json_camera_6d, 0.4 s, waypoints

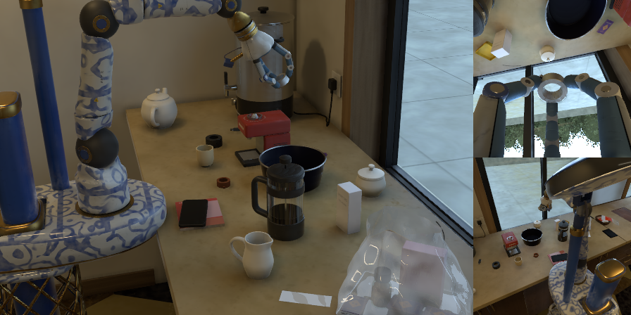R 115 -218 1740, 55 71 44, 36 -68 63, 37, tips 0 -26 146, 23 13 146, -24 14 146. Base. Camera 877, -4 -92 -40
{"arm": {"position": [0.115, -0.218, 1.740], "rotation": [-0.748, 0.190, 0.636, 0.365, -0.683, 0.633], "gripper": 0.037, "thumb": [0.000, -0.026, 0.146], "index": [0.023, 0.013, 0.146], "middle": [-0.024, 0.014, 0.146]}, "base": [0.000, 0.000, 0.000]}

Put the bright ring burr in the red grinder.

{"arm": {"position": [0.082, -0.270, 1.880], "rotation": [-0.895, 0.388, 0.220, -0.042, -0.565, 0.824], "gripper": 0.022, "thumb": [0.000, -0.018, 0.143], "index": [0.014, 0.009, 0.142], "middle": [-0.013, 0.007, 0.142]}, "base": [0.000, 0.000, 0.000]}
